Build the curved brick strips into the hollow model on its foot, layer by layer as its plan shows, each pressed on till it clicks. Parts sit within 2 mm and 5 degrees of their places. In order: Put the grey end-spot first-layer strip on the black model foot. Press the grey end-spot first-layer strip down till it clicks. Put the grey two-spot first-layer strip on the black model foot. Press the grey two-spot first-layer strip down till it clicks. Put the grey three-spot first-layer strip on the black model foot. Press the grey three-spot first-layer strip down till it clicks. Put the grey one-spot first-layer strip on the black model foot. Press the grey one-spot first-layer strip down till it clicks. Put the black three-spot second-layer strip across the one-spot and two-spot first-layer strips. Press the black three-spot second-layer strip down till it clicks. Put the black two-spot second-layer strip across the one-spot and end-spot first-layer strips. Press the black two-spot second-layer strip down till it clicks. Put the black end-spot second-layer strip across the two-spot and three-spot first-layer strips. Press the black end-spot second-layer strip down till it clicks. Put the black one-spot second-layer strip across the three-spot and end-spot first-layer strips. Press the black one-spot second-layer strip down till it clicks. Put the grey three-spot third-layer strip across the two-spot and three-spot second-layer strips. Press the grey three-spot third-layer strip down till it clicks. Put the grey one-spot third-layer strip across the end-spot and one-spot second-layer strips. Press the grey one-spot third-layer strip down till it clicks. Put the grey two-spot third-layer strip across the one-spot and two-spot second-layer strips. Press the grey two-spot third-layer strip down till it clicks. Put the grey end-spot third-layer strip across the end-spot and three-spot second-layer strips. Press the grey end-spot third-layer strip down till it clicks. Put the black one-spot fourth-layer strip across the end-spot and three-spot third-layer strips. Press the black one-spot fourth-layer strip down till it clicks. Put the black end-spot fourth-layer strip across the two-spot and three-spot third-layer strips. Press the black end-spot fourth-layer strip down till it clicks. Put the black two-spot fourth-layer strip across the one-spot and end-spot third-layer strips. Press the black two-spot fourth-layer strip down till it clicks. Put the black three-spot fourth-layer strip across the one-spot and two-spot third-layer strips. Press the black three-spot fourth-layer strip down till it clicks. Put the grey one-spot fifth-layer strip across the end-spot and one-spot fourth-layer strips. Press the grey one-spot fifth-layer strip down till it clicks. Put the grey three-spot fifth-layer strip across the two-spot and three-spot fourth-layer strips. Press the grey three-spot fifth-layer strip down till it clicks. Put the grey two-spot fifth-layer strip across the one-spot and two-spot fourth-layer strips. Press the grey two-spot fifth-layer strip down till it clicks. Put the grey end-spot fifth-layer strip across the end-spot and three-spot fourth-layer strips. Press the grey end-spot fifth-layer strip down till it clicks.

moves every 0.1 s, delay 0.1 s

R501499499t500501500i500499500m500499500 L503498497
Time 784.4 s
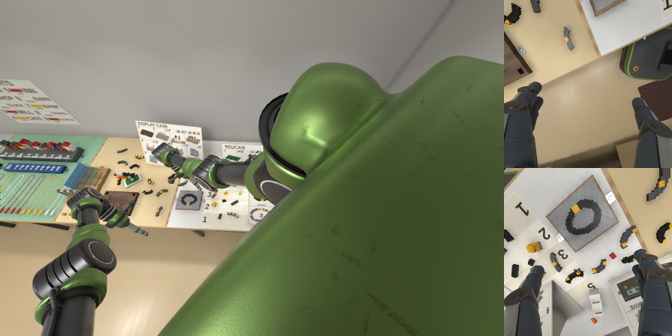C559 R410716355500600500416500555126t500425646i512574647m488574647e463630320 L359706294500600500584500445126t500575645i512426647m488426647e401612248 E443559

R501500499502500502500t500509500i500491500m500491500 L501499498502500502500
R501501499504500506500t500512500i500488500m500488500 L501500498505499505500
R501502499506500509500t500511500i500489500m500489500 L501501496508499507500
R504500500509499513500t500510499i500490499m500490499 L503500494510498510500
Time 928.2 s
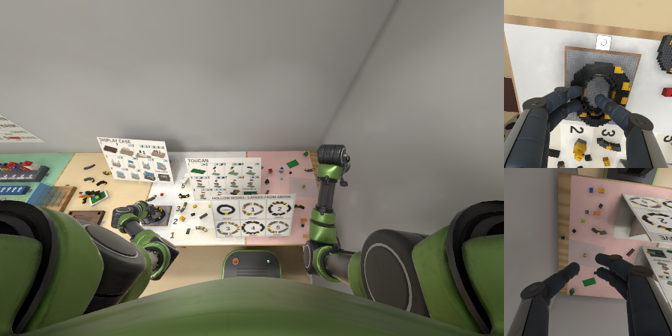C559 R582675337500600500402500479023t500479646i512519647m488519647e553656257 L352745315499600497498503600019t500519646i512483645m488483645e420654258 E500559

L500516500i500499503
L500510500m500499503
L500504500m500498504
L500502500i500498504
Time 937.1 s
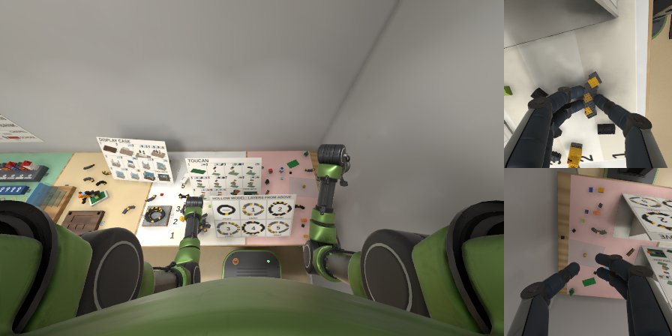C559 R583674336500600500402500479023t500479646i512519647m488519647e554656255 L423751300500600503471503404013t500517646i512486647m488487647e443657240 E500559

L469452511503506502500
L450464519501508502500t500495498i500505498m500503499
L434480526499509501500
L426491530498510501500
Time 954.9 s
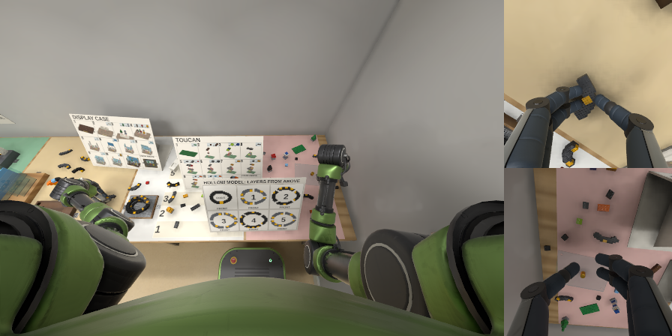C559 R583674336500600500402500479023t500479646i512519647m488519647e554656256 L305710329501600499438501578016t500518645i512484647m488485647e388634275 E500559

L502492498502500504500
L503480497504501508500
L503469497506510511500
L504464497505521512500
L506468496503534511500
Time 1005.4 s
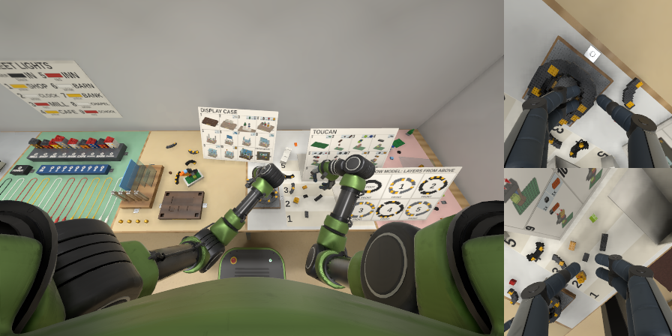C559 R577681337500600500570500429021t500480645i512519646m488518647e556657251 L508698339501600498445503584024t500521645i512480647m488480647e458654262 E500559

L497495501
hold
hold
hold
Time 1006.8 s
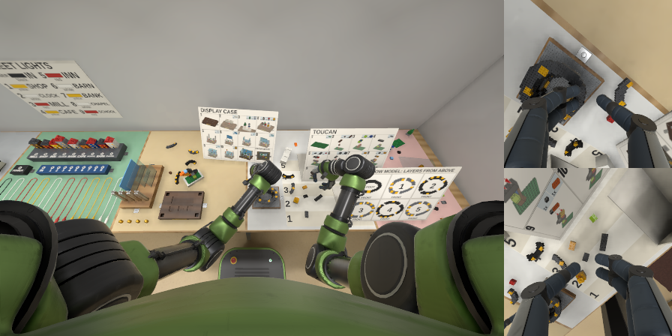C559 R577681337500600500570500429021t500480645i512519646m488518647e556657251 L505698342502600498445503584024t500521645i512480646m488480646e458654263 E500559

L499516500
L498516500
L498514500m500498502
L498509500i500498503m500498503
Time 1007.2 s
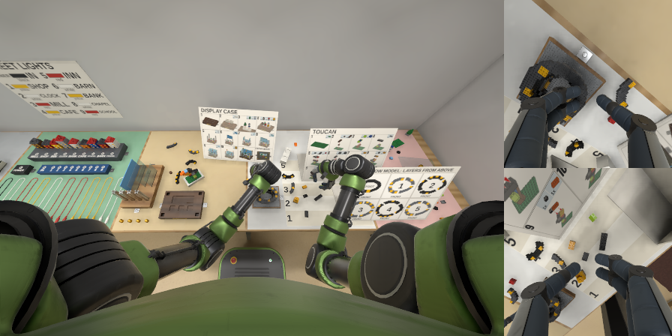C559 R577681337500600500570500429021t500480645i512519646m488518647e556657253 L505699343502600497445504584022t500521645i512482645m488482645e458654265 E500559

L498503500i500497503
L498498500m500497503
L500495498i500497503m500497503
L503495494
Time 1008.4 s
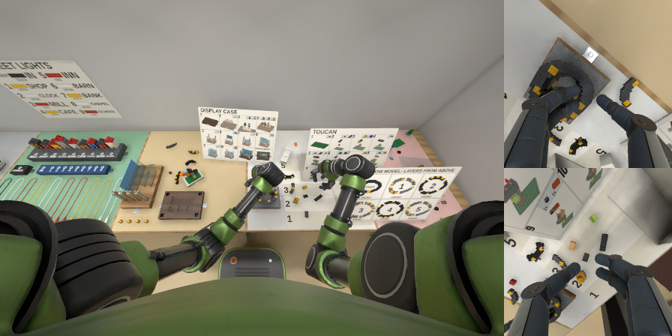C559 R577681337500600500570500429021t500480645i512519646m488518647e556657251 L507697339501600498445503584024t500521645i512480647m488480647e458654262 E500559

R499474499503505500500 L482483498501495500500
R499455499505508499500 L463477498501490501500
R499441498507510499500 L446477498501486501500
R499429497508512498500 L432476498501482501500
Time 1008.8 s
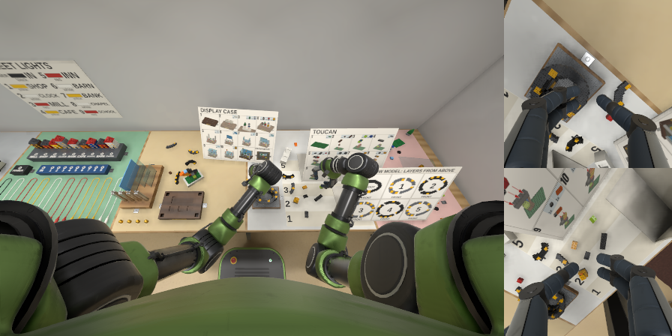C559 R577675337500600503567502426026t500478646i512521646m488521647e556657252 L502693339501600498441502581024t500521645i512481646m488480647e456654261 E500559

R502423497509513498500 L424477497501479501500
R514427492509514498500 L420477497502478501500
R531436486508515498500 L419477497502478501500
R551457479506515498500 L419477497502478502500
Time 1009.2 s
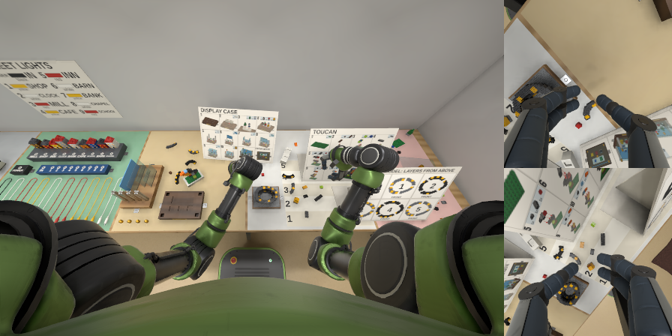C559 R579651336503599512556508418027t500477646i512521647m488521647e559656258 L479685339501600500425501566024t500521645i512481646m488480647e449656257 E500559

R565476475503515497500 L419477497501477502500
R574491472501515497500 L419477496501477502500
R577498471500515498500 L418477497501477501500
R578500471499515498500 L418477497502478501500
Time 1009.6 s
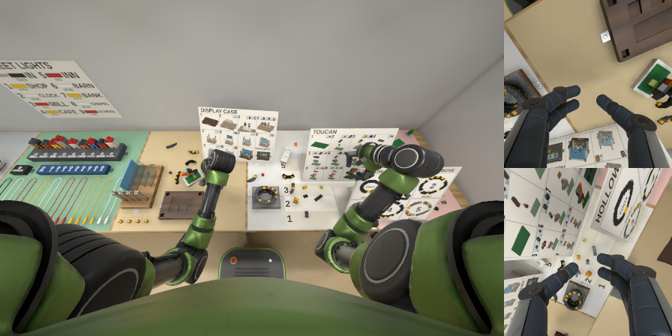C559 R598640329508598517542512410027t500477646i512521646m488521647e567654262 L453678338500600502411499545024t500521645i512481646m488480647e445657253 E500559

R577500471499515498500 L419477497502478501500
R577500471498515498500 L427479497502480501500
R578500470498515498500 L437482497502483501500
R579500471498514500500 L452486498501487501500
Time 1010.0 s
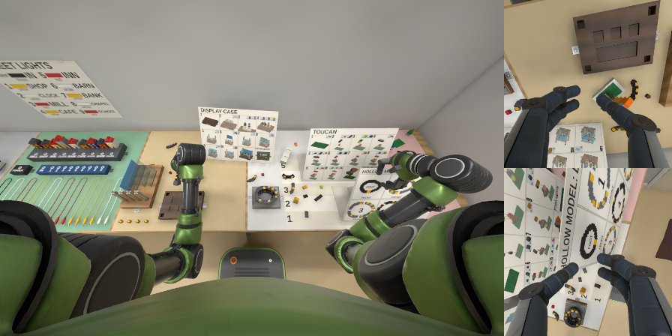C559 R623640320512598515526511404027t500477646i512521646m488521647e576652261 L427670337500600504402499522024t500521645i512481646m488480647e442656256 E500559

R579500471497514501500 L465490499501490501500
R579501471496515503500 L479494499
R577505472495515505500 L489497499500497501500
R568522475495515507500
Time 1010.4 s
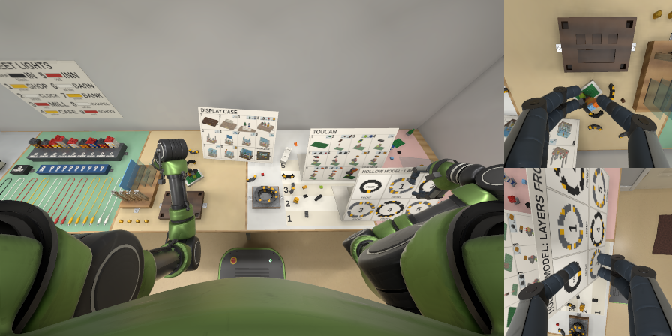C559 R649640311512599510510509401027t500477646i512521646m488521647e589648261 L414667337499600505400499509024t500521645i512481646m488480647e440656259 E500559

R555540480495514508500
R534553487496513507500
R517554493496511505500
R504546498497509504500
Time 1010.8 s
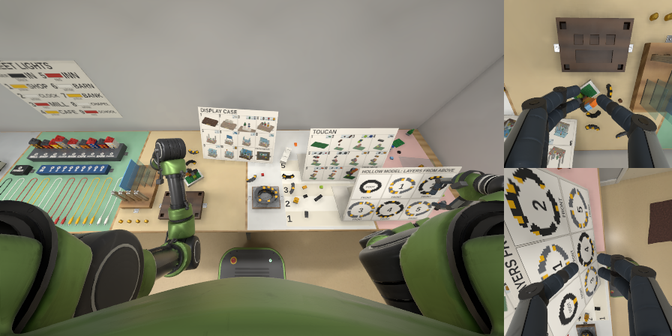C559 R668650304504600503493503400027t500477646i512521646m488521647e598643260 L412666337498600505400498508024t500521645i512481646m488480647e439656260 E500559

R500536500498506503500
R499521500
hold
R499503499
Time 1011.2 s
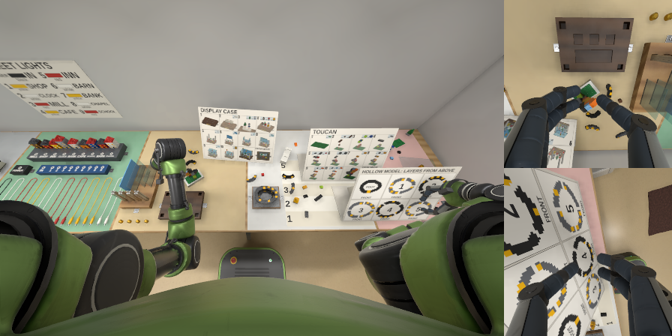C559 R670663303499600500485500401027t500477646i512521646m488521647e595645259 L412666337498600505400498508024t500521645i512481646m488480647e440656259 E500559

hold
hold
hold
hold
hold
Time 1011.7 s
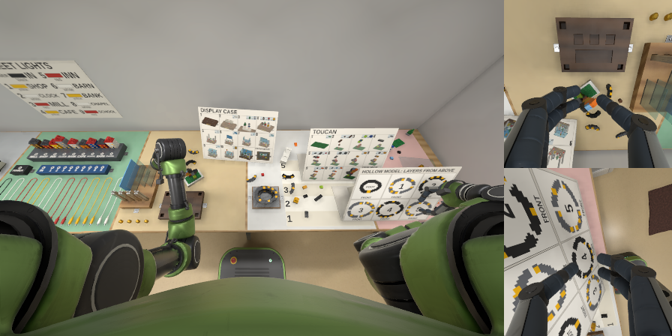C559 R670664303500600500484500401027t500477646i512521646m488521647e594646259 L412666337498600505400498508024t500521645i512481646m488480647e440656260 E500559

B500494500
B500484500
B500471500
B500460500
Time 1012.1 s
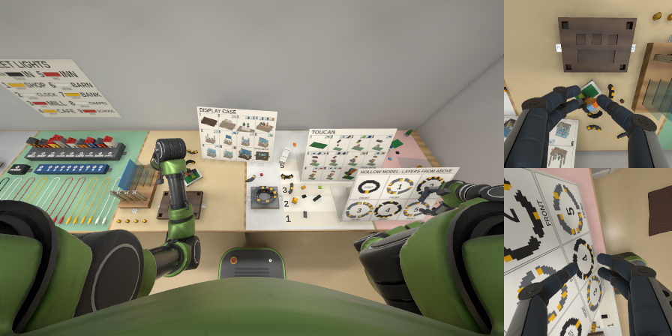C559 R671663303500600500484500401027t500477646i512521646m488521647e595646259 L413667337499600505400498508024t500521645i512481646m488480647e441656260 E500559

B500451500
B500444500
B500440501
B501438501
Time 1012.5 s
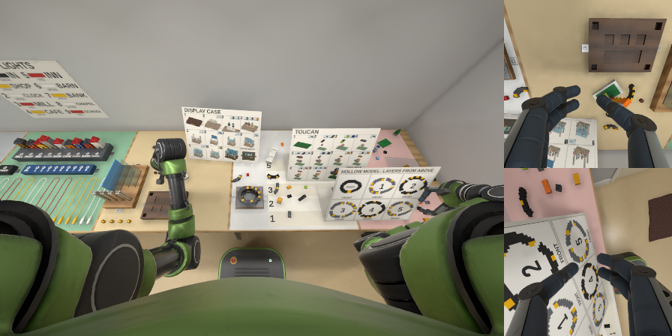C559 R670664303500600500484500401027t500477646i512521646m488521647e591646259 L413666337498600505400498508024t500521645i512481646m488480647e437656260 E500559

B501439500
B500442500
B500448500
B500456500
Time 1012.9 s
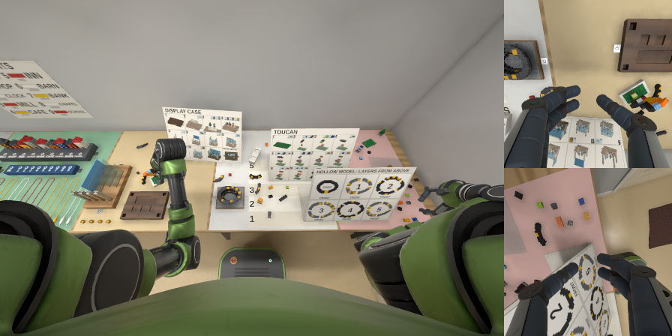C559 R669664303499600500485500401027t500477646i512521646m488521647e591646259 L412666337498600505400498508024t500521645i512481646m488480647e436656259 E500559

L497500499 B500466500
B500477501
B500489500
hold
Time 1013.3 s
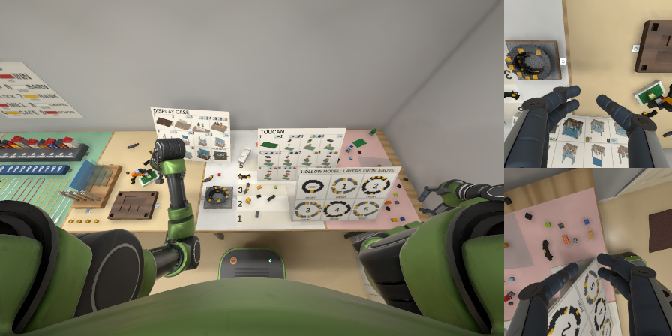C559 R668664303499600500485500401027t500477646i512521646m488521647e591646259 L411666337498600505400497508024t500521645i512481646m488480647e437656260 E500559

hold
hold
hold
hold
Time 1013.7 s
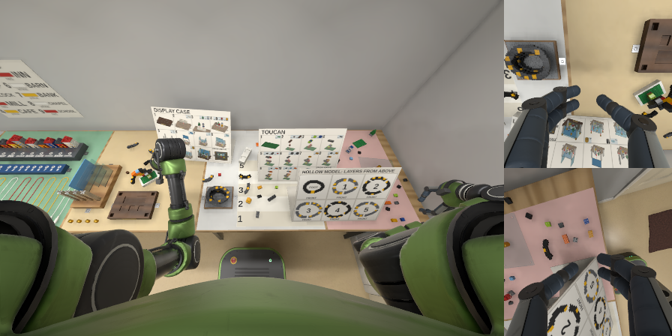C559 R670664303500600500485500401027t500477646i512521646m488521647e595646259 L413667337498600505400498508024t500521645i512481646m488480647e441656260 E500559

R501508507
R499516517
R498528530
R499537540
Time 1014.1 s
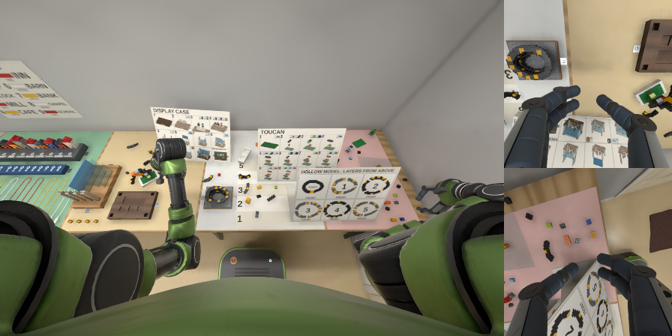C559 R669667307499600500484500401027t500477646i512521646m488521647e593646260 L412666337498600505400498508024t500521645i512481646m488480647e439656260 E500559

R501545548499500500500
R502550552
R501553555
R500553555
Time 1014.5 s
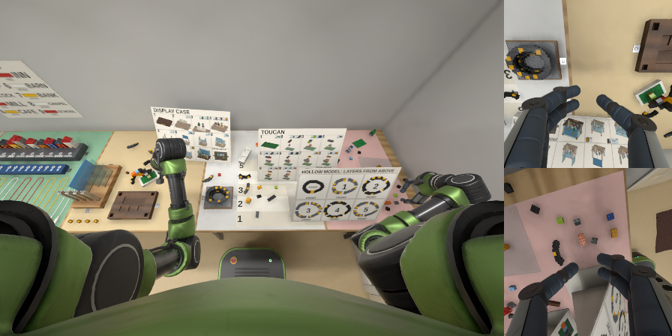C559 R670682322499600499485498401027t500477646i512521647m488521647e594645265 L413666337498600505400498508024t500521645i512481646m488480647e440656260 E500559

R498547551500500499500
R497540544
R497530533
R498521524
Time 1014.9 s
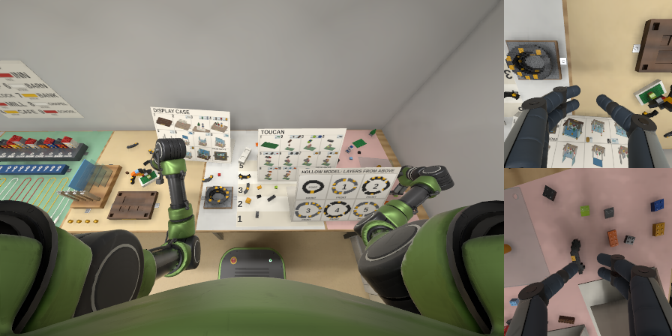C559 R670698338499600498485497401027t500477646i512521647m488521647e596641273 L412666337498600505400498508024t500521645i512481646m488480647e440656259 E500559

R498512514
hold
hold
hold
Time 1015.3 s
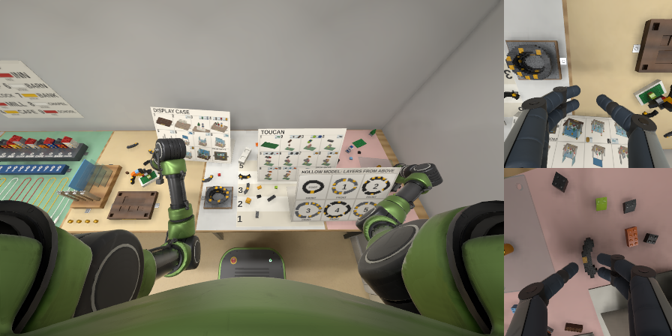C559 R670702343499600498485498401027t500477646i512521647m488521647e598638276 L412666337498600505400498508024t500521645i512481646m488480647e440656259 E500559

hold
R499506499
R498512499
R497517499500501499500
R497517499
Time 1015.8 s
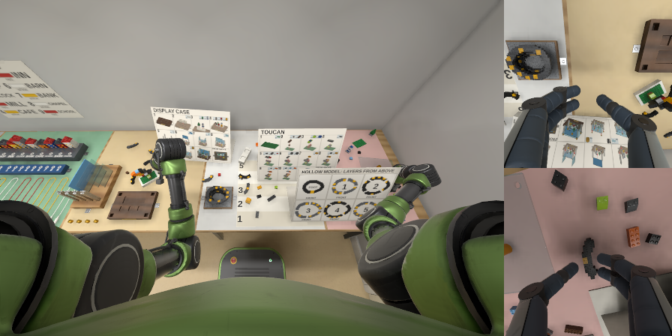C559 R670704343499600498485498401027t500477646i512521647m488521647e598638277 L412666337498600505400498508024t500521645i512481646m488480647e440656259 E500559

R498515499
R499511499500500500500
hold
hold
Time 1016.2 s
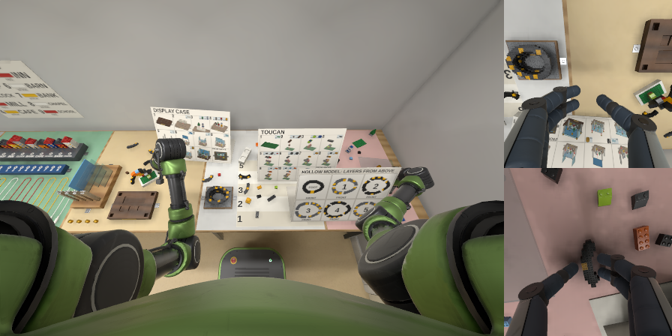C559 R669710343500600498484498401027t500477646i512521647m488521647e598638277 L412666337498600505400498508024t500521645i512481646m488480647e440656259 E500559

R499499499
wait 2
Rt500505500i500495500m500495500
hold
R499499499t500505500i500495500m500495500
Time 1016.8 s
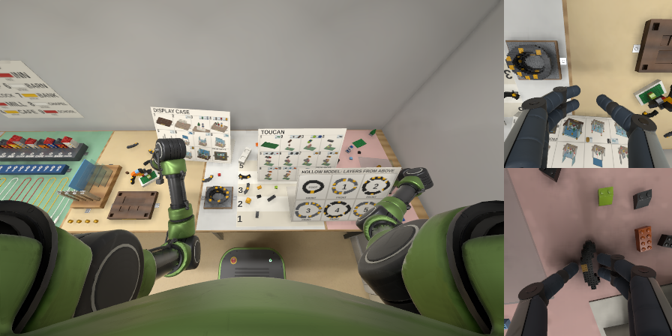C559 R669710343500600498484498401025t500478645i512521647m488521647e598638277 L412666337498600505400498508024t500521645i512481646m488480647e440656259 E500559

Rt500505500i500495500m500494500
Rt500505500i500495500m500495500
Rt500501500i500495500m500494500
Rt500502499i500499499m500498499
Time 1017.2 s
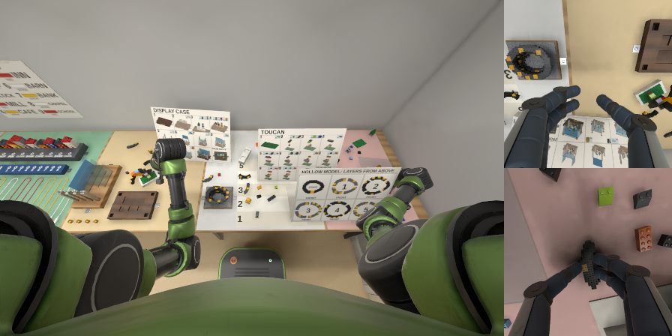C559 R669710343500600498484498401015t500483646i512516647m488515647e598638277 L412666337498600505400498508024t500521645i512481646m488480647e440656259 E500559

Rt500505498i500497498m500496498
R499501499t500506497
R499502499t500506498i500496499
R499503499
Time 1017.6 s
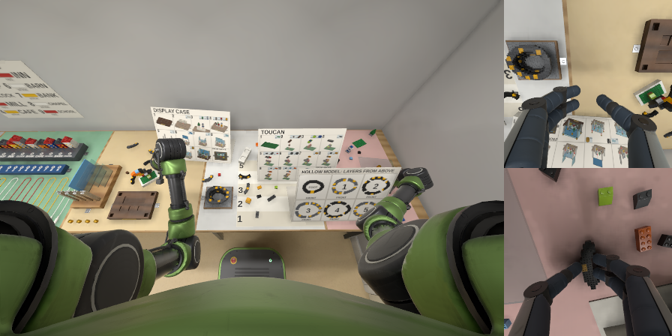C559 R669710343500600498484498401014t500483645i512515646m488514647e598638277 L412666337498600505400498508024t500521645i512481646m488480647e440656259 E500559

hold
hold
hold
R500492492502500497500 L492506499500498500500
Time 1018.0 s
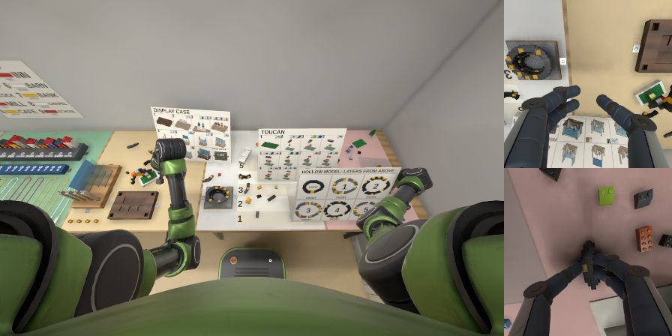C559 R670710344500600498484498401013t500484645i512515647m488514647e598638277 L413666337498600505400498508024t500521645i512481646m488480647e440656260 E500559

R500482484505498493500 L483512500499496499500
R501472472508491488500 L471521499498493499500
R501467463509481485500 L463527499498491499500
R502467456506469482500 L460530499498490499500
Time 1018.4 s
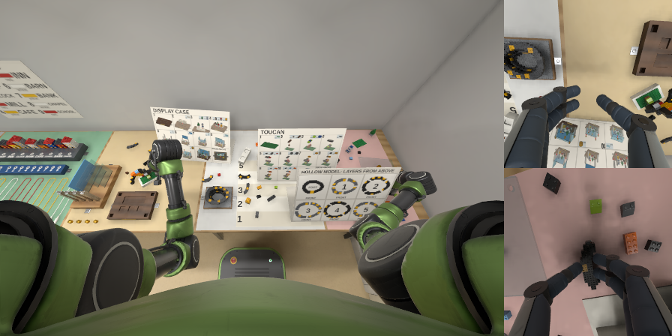C559 R670705338508600504489505401014t500484645i512515647m488514647e593643272 L406671337499600503400499504024t500521645i512481646m488480647e439656259 E500559

R503469454503461480500 L463528499498490499500
R504471454500456478500 L470522499498492499500
R504472453497455476500 L478516500498494500500
R504472453493456475500 L487510500
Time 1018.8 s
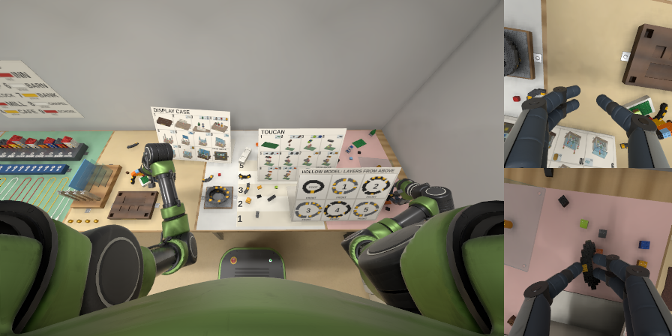C559 R672695324526595515532506405014t500484645i512515647m488514647e586649261 L396680337500600500400500493024t500521645i512481646m488480647e437655261 E500559

R503472453490458474500 L493505499
R503472454487459473500
R501472455484460472500
R495471458482462471500
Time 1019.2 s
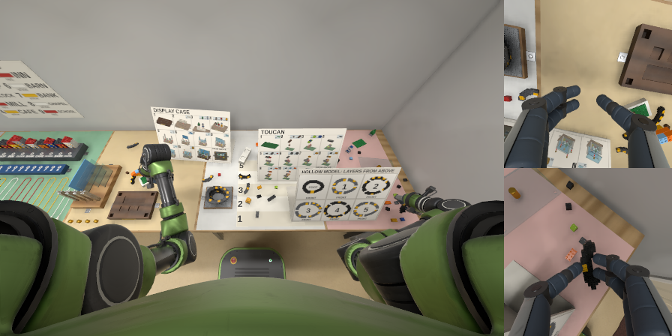C559 R673686309545586523570481431014t500484645i512515647m488514647e582651255 L393682337500600500400500491024t500521645i512481646m488480647e436655262 E500559

R486470463480463470500
R472472476479464470500
R459475489479463471500
R450479501478463472500
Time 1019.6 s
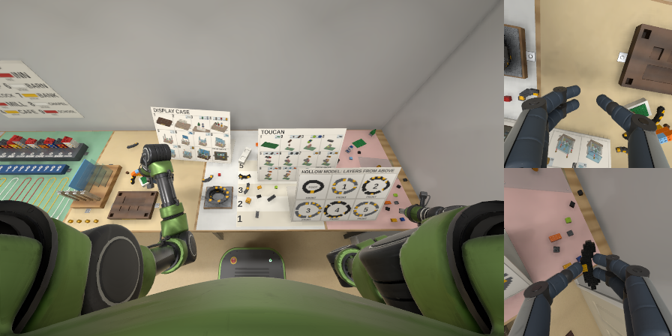C559 R669677299562573528578445472014t500484645i512515647m488514647e573654251 L393681337500600500400500491024t500521645i512481646m488480647e436655262 E500559

R446482508477463474500
R444483512476463476500
R444484514475462478500
R443484515474462479500
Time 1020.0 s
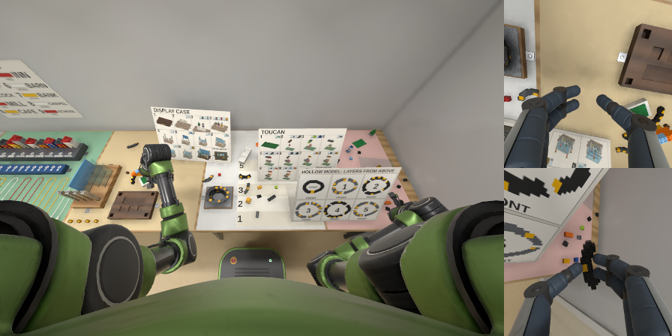C559 R652671302568562539560422520014t500484645i512515647m488514647e557657246 L393682337500600500400500491024t500521645i512481646m488480647e436655262 E500559

R443484515474462479500
R442483515474462479500
R442483515475462479500
R443482515476461478500
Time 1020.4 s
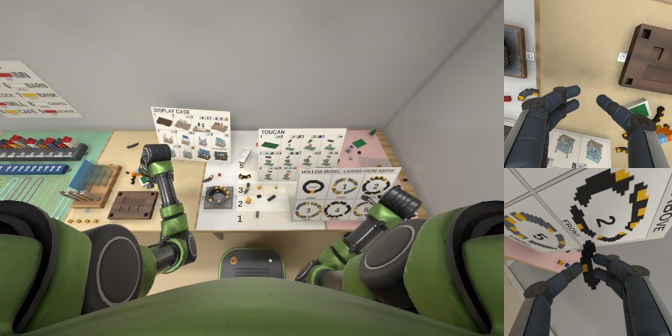C559 R633665308563560549523425562014t500484645i512515647m488514647e547657239 L393682337500600500400500491024t500521645i512481646m488480647e436655262 E500559

R443483515478461477500
R443483514479460476500
R443483514481461476500
R455486511486468481500
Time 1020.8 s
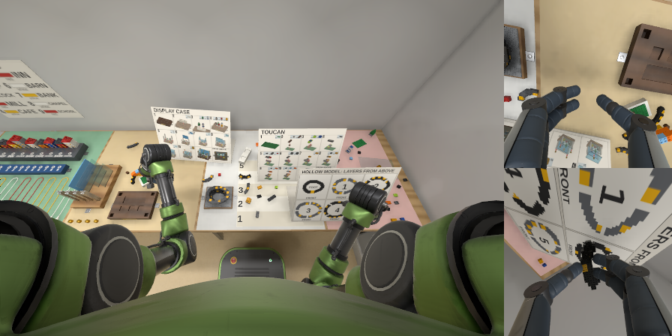C559 R614660313554559560473444579014t500484645i512515647m488514647e542655227 L393682337500600500400500491024t500521645i512481646m488480647e436655262 E500559

R473492507492481488500
hold
R498499500
R500500499500499500500
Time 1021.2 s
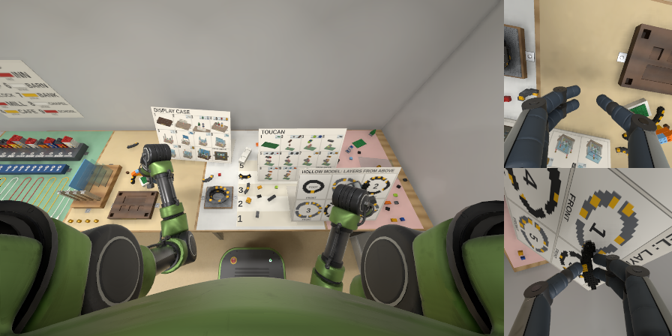C559 R604657316549558566449458575014t500484645i512515647m488514647e544653218 L393682338500600500400500491024t500521645i512481646m488480647e436655262 E500559

R500499499
hold
hold
R489499499497496496500t500504499i500495498 L491499499501498500500
R475500498493490490500 L480499499501495500500
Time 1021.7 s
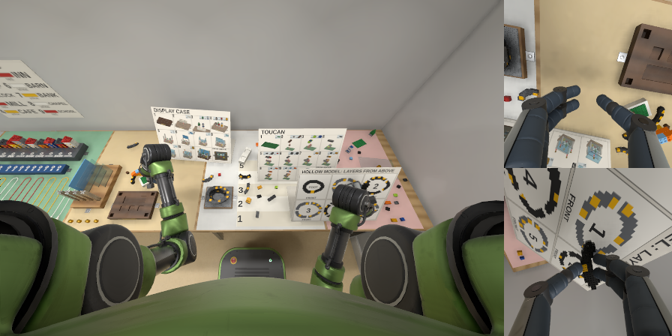C559 R604657316548558566449458575014t500484645i512515647m488514647e544653218 L393682337500600500400500491024t500521645i512481646m488480647e436655262 E500559

R456502498488483483500 L465499499501492500500
R442504497484477478500 L454499499500490500500
R430506497481471476500 L452499499500490500500
R424507497478467476500 L455499499500490500500
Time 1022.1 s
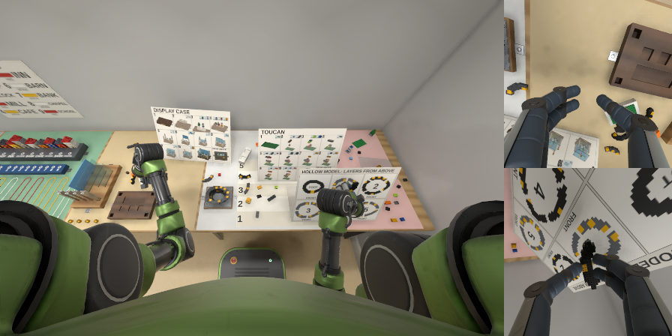C559 R593657316547558566433475569014t500483646i512515646m488514647e551651210 L384682337500600500401500484024t500521645i512481646m488480647e433654265 E500559

R420508497477464477500 L464499499500492500500
R418508497476461478500 L472498499500494500500
R418508496475459481500 L483499499
R420508497474458484500
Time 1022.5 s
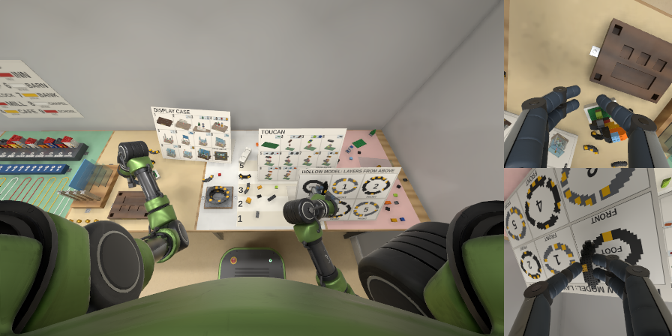C559 R567660315537564567409511540014t500483646i512515646m488514647e570650212 L371682338501600500403501474024t500521645i512481646m488480647e428652270 E500559

R424508498472459487500
R428510501471458488500
R431512506472457489500
R433515511473456490500
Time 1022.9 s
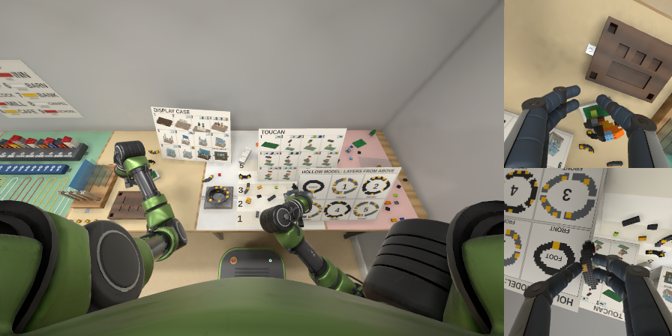C559 R541663315520579559406532489014t500483646i512515646m488514647e573653225 L369682337501600500404501473024t500521645i512481646m488480647e427652271 E500559

R435518516474455491500
R436520520476454492500
R437521522477453493500
R437522523479452495500
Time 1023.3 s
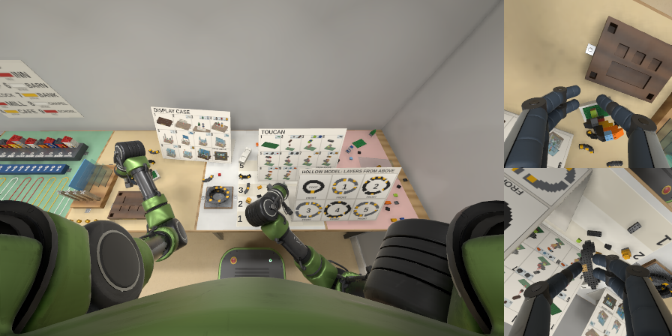C559 R519669319506592538429530437014t500483646i512515646m488514647e564656234 L369682337500600500404500473024t500521645i512481646m488480647e427652271 E500559

R437522524480452497500
R436523525482453500500
R432525526485464501500
R427527526489478500500
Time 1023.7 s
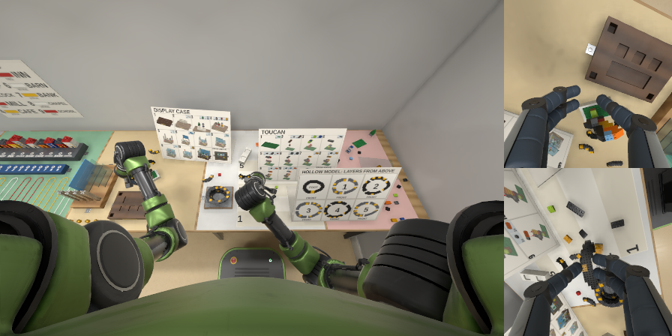C559 R498677325497599515474514404014t500483646i512515646m488514647e552657244 L369682337500600500404500473024t500521645i512481646m488480647e427652271 E500559

R424529526492490499500
R423529525494497498500
R429526522495499498500
R438522519496500498500
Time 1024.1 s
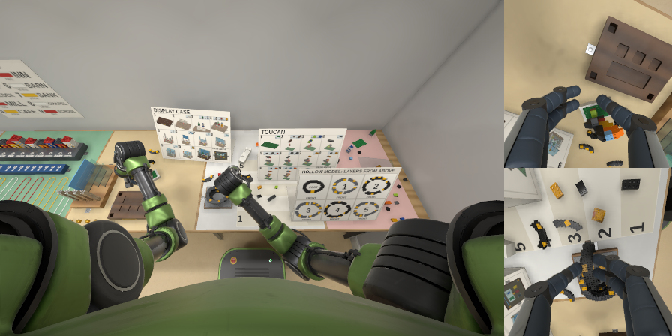C559 R474687333497600503493503400014t500483646i512515646m488514647e536654258 L369682337500600500404500473024t500521645i512481646m488480647e427652270 E500559

R453517515497500499500
R466512511498501499500
R481507507
hold
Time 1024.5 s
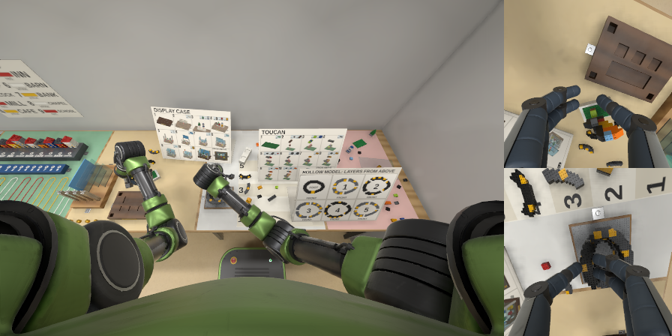C559 R456694339500600498493498400014t500483646i512515646m488514647e522648268 L369682337501600500404500473024t500521645i512481646m488480647e428652270 E500559

R498500501
R500499500500500501500
hold
hold
hold
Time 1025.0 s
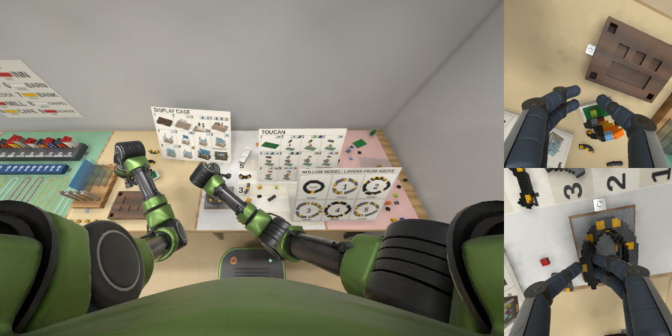C559 R454695340500600498493498400014t500483646i512515646m488514647e520647270 L369682337501600500404501473024t500521645i512481646m488480647e427652270 E500559

hold
R502499500 L501498499
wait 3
R502502499
R502505498
